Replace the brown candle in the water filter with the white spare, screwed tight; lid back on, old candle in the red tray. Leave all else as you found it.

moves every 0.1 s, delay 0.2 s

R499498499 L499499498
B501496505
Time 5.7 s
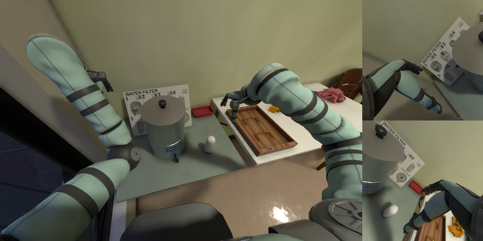C547 R548583338500600500485500599081t513490603i518589604m503590605e615572292 L432571346500600500516500401081t513510603i518411604m503410605e460586292

B502486516
L501498500 B505473531
B508460546
B510451558
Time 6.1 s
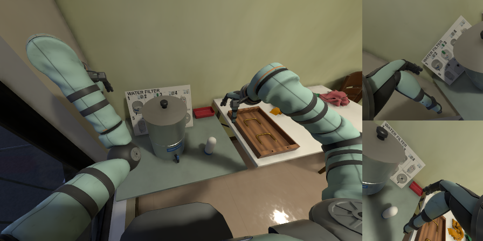C547 R549582338501600500485500599081t513490603i518589604m503590605e616572291 L432571346501600500516500401081t513510603i518411604m503410605e462586293

B512444565
B513441568
B513442568
B511446563
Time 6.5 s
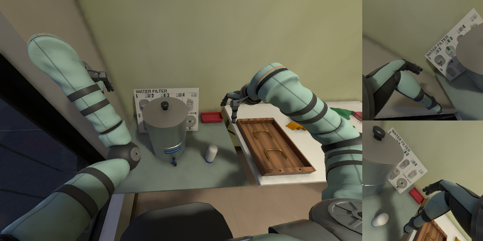C547 R548583339500600500485500599081t513490603i518589604m503590605e613573289 L432571346500600500516500401081t513510603i518411604m503410605e458586293

B510453555
B508463544
B505475529
B502489513
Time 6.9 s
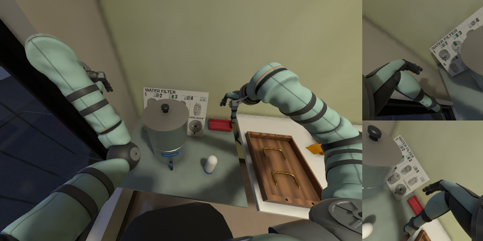C547 R548583338500600500485500599081t513490603i518589604m503590605e612572290 L431571346500600500516500401081t513510603i518411604m503410605e457586292

R495497496
hold
hold
hold
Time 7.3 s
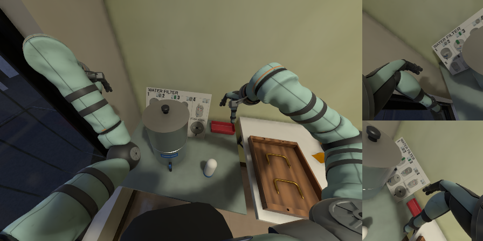C547 R547583338500600500485500599081t513490603i518589604m503590605e613572293 L431571346500600500516500401081t513510603i518411604m503410605e459586292

hold
hold
hold
hold
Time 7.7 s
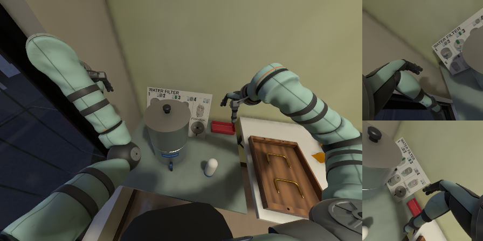C547 R548583338500600500485500599081t513490603i518589604m503590605e614572292 L432571346500600500516500401081t513510603i518411604m503410605e460586292

hold
L500495500501500500500
L506485505505501501500
L514471510510502502500e490494506
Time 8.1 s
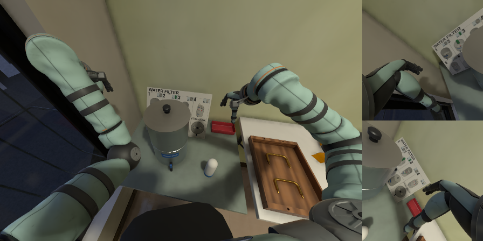C547 R548583338500600500485500599081t513490603i518589604m503590605e615572292 L432571346500600500516500401081t513510603i518411604m503410605e460586292

L523457514514504502500e484490509
L534445515518507502500e480485511
L546440513519509502500e476480512
L558443508518512502500e471477512
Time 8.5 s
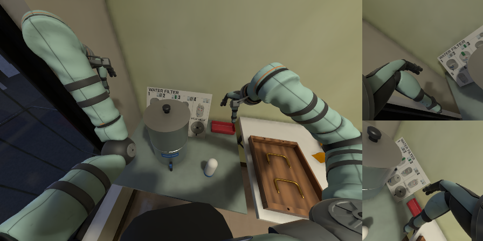C547 R548583338500600500485500599081t513490603i518589604m503590605e614572292 L440556352497599516511517402081t513510603i518411604m503410605e457583294

L567453503516514502500e468474511
L570471498510514502500e466471510
L565492495504513502500e464468508
L554514496497510502500e463467504
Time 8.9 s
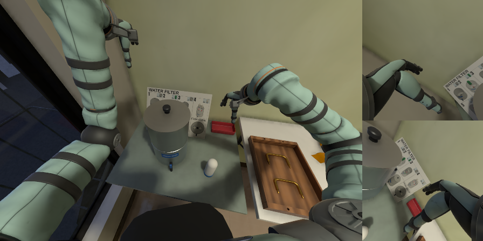C547 R548583338500600500485500599081t513490603i518589604m503590605e615572292 L467534357497591540493540409081t513510603i518411604m503410605e446573300

L538531497491505501500e465465501
L519544499486499500500e466467498
L500550502484494498500e467470495
L485549504483489497500e469472492
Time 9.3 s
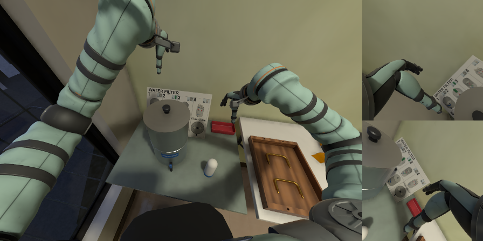C547 R548583338500600500485500599081t513490603i518589604m503590605e614572292 L488543356497594534482533407081t513510603i518411604m503410605e431558302

L474544505484486496500e473476491
L470536504487485496500e477481491
L471527502489486496500e483483492
L476518501492488497500e487488493
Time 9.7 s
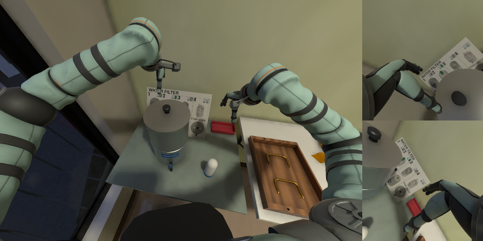C547 R548583338500600500485500599081t513490603i518589604m503590605e615572292 L481565357497599510500510401081t513510603i518411604m503410605e418545299

L484510500496492498500e494494497
Le498498499
hold
hold
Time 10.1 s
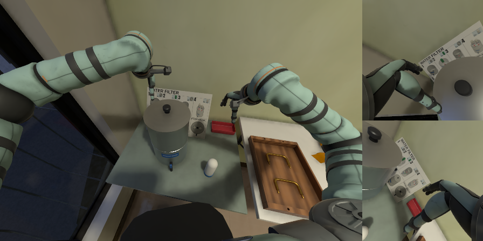C547 R548583338500600500485500599081t513490603i518589604m503590605e615572292 L473572358500600500516500401081t513510603i518411604m503410605e413540296

hold
L499499498
hold
R499498499500501500500t500504501i500496501m500496500 L500499498t500496501i500504501m500504500
R499495498500502500500t500510501i500490501m500490500 L504500497t500490501i500510501m500510500
R499491498500504500500t500511501i500494501m500488500 L509502495t500489501i500512501m500512500
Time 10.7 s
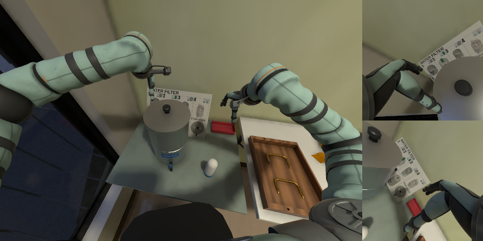C547 R548583338500600500485500599081t513490603i518589604m503590605e615572292 L473572358500600500516500401081t513510603i518411604m503410605e412540296

R498487497500508500500t500506500i500495500m500495500 L516505492t500487500i500512500m500512500
R496484496500511500500 L521507490t500495500i500501500m500501500
R493483494500513500500t500509501i500492501m500497500 L523507490t500483500i500510500m500506500
R491484492500514500500t500501500i500500499m500499500 L520506491t500497500i500503500m500504500
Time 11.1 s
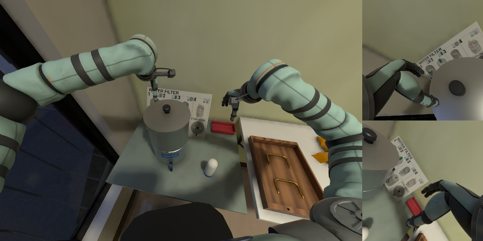C547 R548580338500600499492501600067t513500605i518581606m503579605e615567294 L477574356500600500516500401063t513499605i518424606m504422605e415540297

R490487492500513500500t500507500i500497500m500498500 L514504493t500498500
R491491492501511500500t500497499i500501499 L508503494i500500499m500503500
R492495493500507500500
R495497495500504500500t500496500 Li500501500
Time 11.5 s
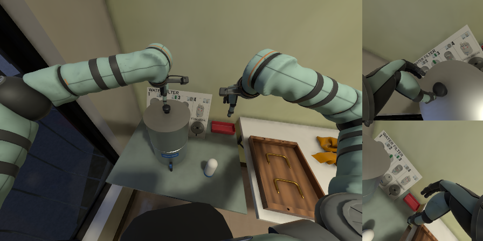C547 R545574335500600500512500599061t513504605i518577605m503578605e612552298 L486577353500600500516500401050t513490605i518429606m504427605e421540299

L500498499
R499499498
hold
hold
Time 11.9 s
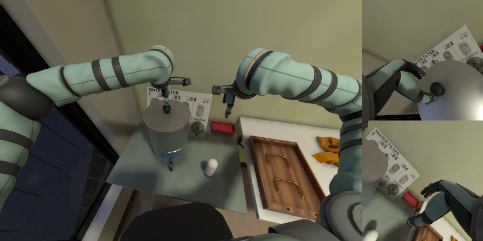C547 R543573334500600500520500598063t513502604i518577605m503578605e611547300 L487578352500600500516500401050t513492605i518430605m504429605e422540299

hold
hold
R498497498 L498498498
R497497497 L498497497
hold
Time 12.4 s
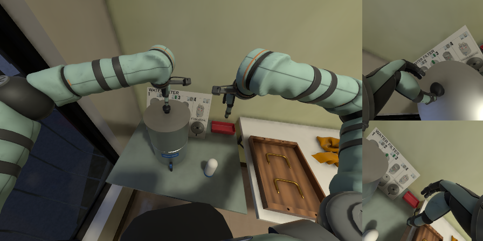C547 R543573333500600500519500598063t513501605i518577605m503578605e610547300 L487578352500600500516500401050t513492605i518430605m504429605e421540299

hold
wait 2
Re502489497
Re503476493 Le500500500
Re502473492
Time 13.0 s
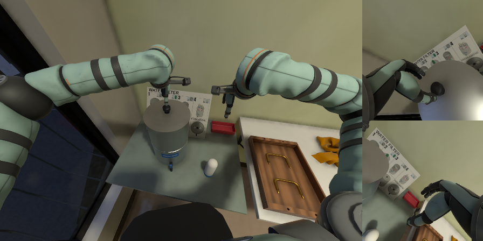C547 R543573333500600500519500598063t513501605i518577605m503578605e610546300 L487577352500600500516500401050t513492605i518430605m504429605e421540299

Re502473491
Re501479493
hold
hold
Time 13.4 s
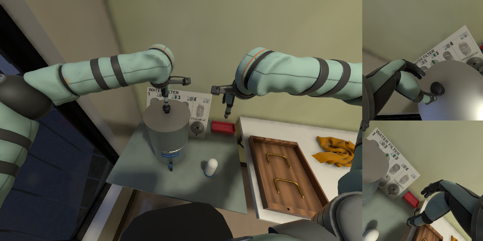C547 R543573333500600500519500598063t513501605i518577605m503578605e611535297 L487577352500600500516500401050t513492605i518430605m504429605e421539299

hold
R499498499
hold
L499501498
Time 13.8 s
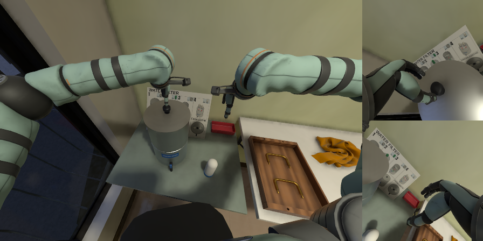C547 R543573333500600500519500598063t513501605i518577605m503578605e612533296 L487578352500600500516500401050t513492605i518430605m504429605e421539299

L499505498
L499511499
L499517499i500501500m500501500
L499519498t500494500i500507500m500507500
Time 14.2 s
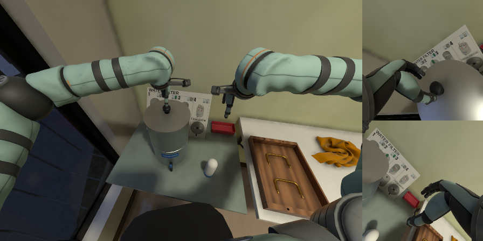C547 R543573333500600500519500598063t513501605i518577605m503578605e612533296 L487579352500600500516500401050t513492605i518430605m504429605e421540299

L499516498t500489500i500512500m500512500e499516501
L499511499t500489500i500511500m500512500
L499506499t500494500i500506500m500505500
L499502498t500498499
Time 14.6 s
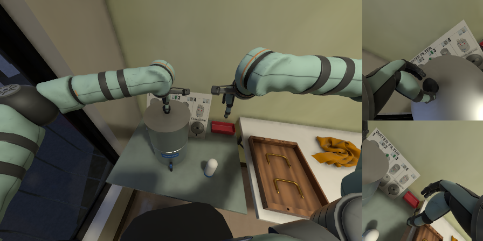C547 R543573333500600500519500598063t513501605i518577605m503578605e612533296 L487587352500600500516500401039t513487605i518436606m504435605e421546300

L499501498t502479494i500514496m500506498
Lt504464485i499525490m500512495
Lt505457478i499531486m500516493
hold
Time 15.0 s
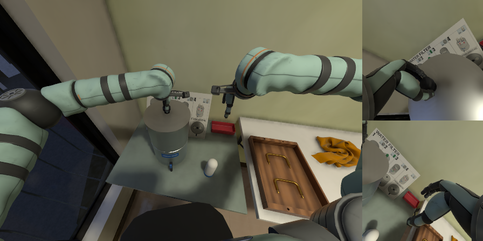C547 R543573333500600500519500598063t513501605i518577605m503578605e612533296 L487589352500600500516500401030t513482604i518440606m504440605e421547300

Lt506458478i499531486m501516494
L499498499t506460480i500530488m501515495
L499495499t504466485i499525491m501512496
L499491499t503473490i499520493m501510497
L496484498500501500500t502480495i501516496m501507498
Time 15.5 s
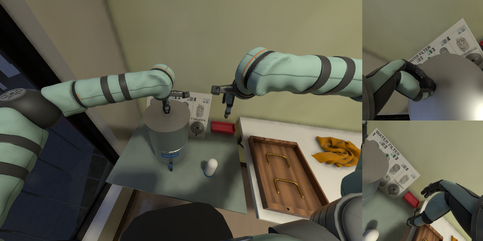C547 R543573333500600500519500598063t513501605i518577605m503578605e612533296 L487589352500600500515500401027t512481604i518441605m502442605e421547300

L493478495t501486497i501512498m501505499
R495499499500499500500 L485476490500503500500t501490498i499509498m501504499
R490500502500498500500 L474477486500505500500t501492498i499507498m501502499
R478502508500495500500 L463484482500506500500t501493499i500506499
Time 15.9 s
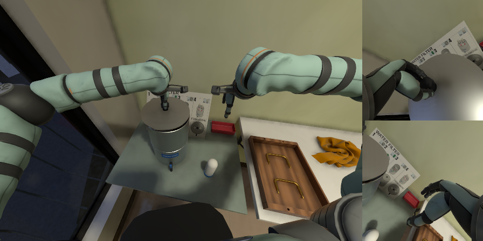C547 R542573333500600500519500598063t513501605i518577605m503578605e611533296 L484582351500600500514500401029t513483605i518441606m503442605e419544299

R466504514500493500500 L456493479500507500500t501489498i500508498
R458506518500491499500 L453498478499507500500t501479495i499514496m500506498
R455506519501490500500 L452499477499507500500t503467488i499522492m500510496
R454507520501489501500 L452499476500507500500t504463484i499525490m500512495
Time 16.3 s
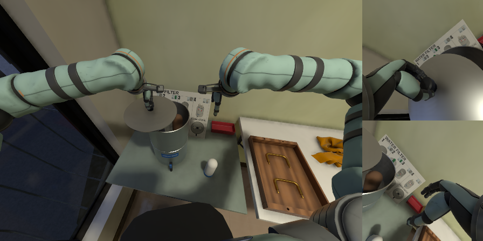C547 R532575338500600499511501599063t513501605i518577605m503578605e605535303 L468578343500600501504501400030t513483605i518441606m504442605e403542292

R454507520501489500500 L453499476500507500500t504464485m500512496
R456507519501489500500 L455500476499507500500t504466486i497524491
R459506518501490501500 L455502476499507500500t505469488i495521492m501511496
R467505514501492501500 L459509479499507500500t505476492i495517494m501509497
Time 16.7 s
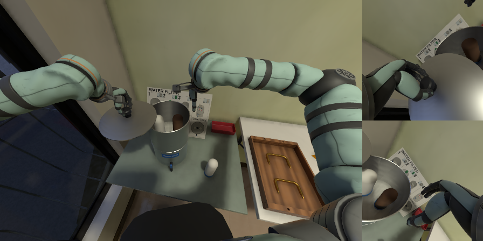C547 R512579348501600499495501600063t513501605i518577605m503578605e589542314 L448578334500600501494501400027t512481604i522443605m503442605e385544275

R478503509501495501500 L465519482500507501500t504482495i497513496m501507498
R490501505501497501500 L476531487500507501500t503487497i497510497m500505498e488516472
R498499501 L488540492499507500500t502490498i498508498m500503499
L496546496499507500500t501491499i498507499
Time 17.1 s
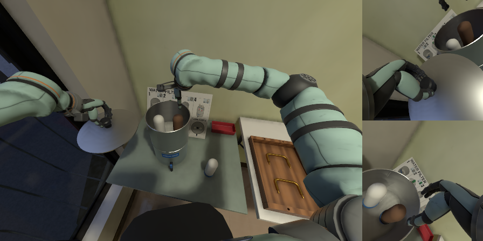C547 R499581354501600499485501599063t513501605i518577605m503578605e577547319 L432585326500600501483501401028t513482605i519442605m503442605e373546255

L499548499500507501500t501488497i499509498
L501549499500507500500t501479495i499514497m501506499
L501548498500507500500t502470490i499520493m501509497
L501549498500507500500t502469489i499521493m501510497
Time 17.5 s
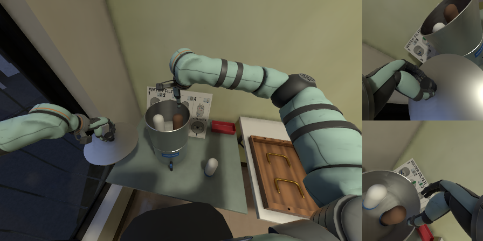C547 R499580354500600500484500599063t513501605i518577605m503578605e576547319 L429606324500600500472500404029t514483605i517441606m503442605e370555249

L502548499501507500500t501471490i500520493
L502548499501507500500t501473492i500519494m501509497
L502548499500507500500t500476493i500517495m501508497
L501549499500506500500t500480495i499514496m501507498
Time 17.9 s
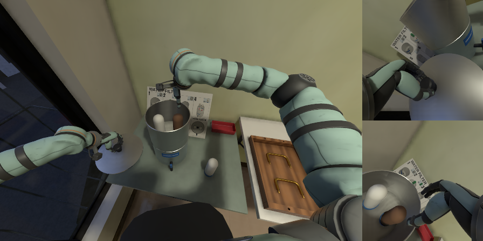C547 R499580354500600500484500599063t513501605i518577605m503578605e576547319 L429628324500600500462500408028t514482605i518442606m503442606e372568248

L501548499500506500500t500485496i499511497m501505498
L501546499500506501500t500489498i499508498m500504499
L501544499501505501500t499491498i499507498m500503499
L501537499501504500500t500488498i499508498
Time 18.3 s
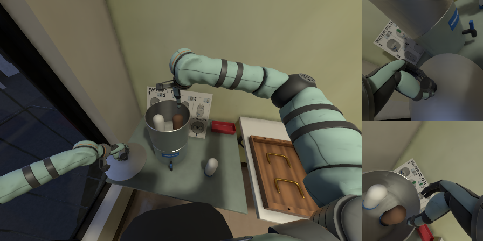C547 R499580354500600500484500599063t513501605i518577605m503578605e576547319 L429651324500600499453499412029t513483605i518442606m504442606e375581248

L501529499t500483496i499511497m501505498
L501519499t501477494i499514496m501507497
L501512499t501478494
L501506499t501490498i500506498m500503499
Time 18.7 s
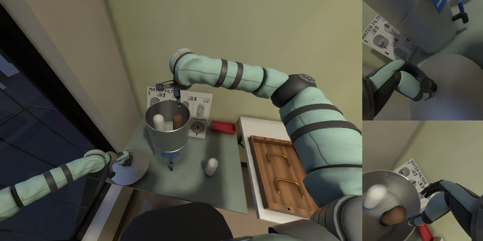C547 R499580354500600500484500599063t513501605i518577605m503578605e576547319 L429667324500600500448500414029t513483605i517442606m503442606e380590250

L501502499t500501500i500499500m500500501
Lt500502500m500499500
Lt500502500i500498500m500498500
Lt500502500i500498500m500497500
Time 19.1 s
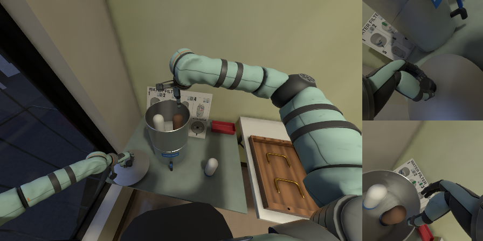C547 R499580354500600500484500599063t513501605i518577605m503578605e576547319 L429670324500600500449500414031t513484605i518441605m503441606e381592250

Lt500504500i500496500m500496500
Lt500508500i500490500m500490500
Lt500506500
R502498499
